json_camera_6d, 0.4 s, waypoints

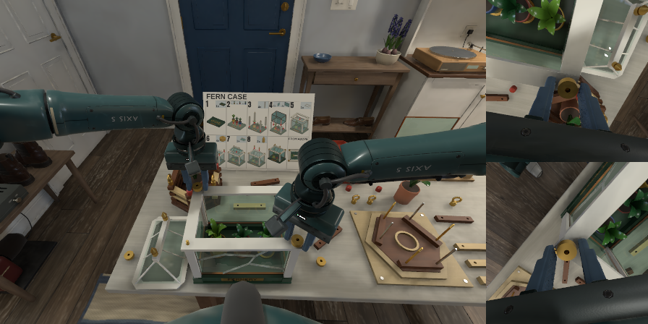R 114 160 465, 0 75 66, -80 -40 45, 30. L -117 59 576, -1 76 65, -100 0 -2, 31. Base. Head 0 42. Camera 635, 0 -74 -67
{"right": {"position": [0.114, 0.160, 0.465], "rotation": [-0.599, 0.531, -0.599, -0.801, -0.396, 0.449], "gripper": 0.030}, "left": {"position": [-0.117, 0.059, 0.576], "rotation": [0.011, 0.654, -0.757, -1.000, -0.003, -0.017], "gripper": 0.031}, "base": [0.000, 0.000, 0.000], "head": [0.000, 0.732]}

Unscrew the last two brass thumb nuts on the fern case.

{"right": {"position": [0.114, 0.160, 0.465], "rotation": [-0.500, 0.572, -0.650, -0.866, -0.332, 0.374], "gripper": 0.021}, "left": {"position": [-0.117, 0.059, 0.576], "rotation": [0.130, 0.651, -0.748, -0.991, 0.074, -0.108], "gripper": 0.017}, "base": [0.000, 0.000, 0.000], "head": [0.001, 0.732]}
